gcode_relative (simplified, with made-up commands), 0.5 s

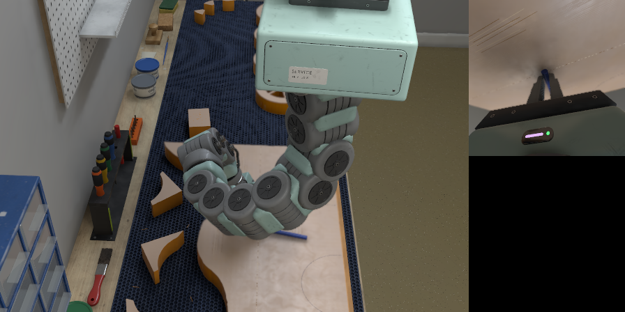R 304 113 72, -5 -49 -87, 100 -9 0, 14. Base. Camera -832 34 1269, 76 10 -64, 14 -99 0

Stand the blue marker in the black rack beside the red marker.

G91 G1 X35.5 Y76.7 Z36.6 A11.1 B-1.4 C0.2 S0.0
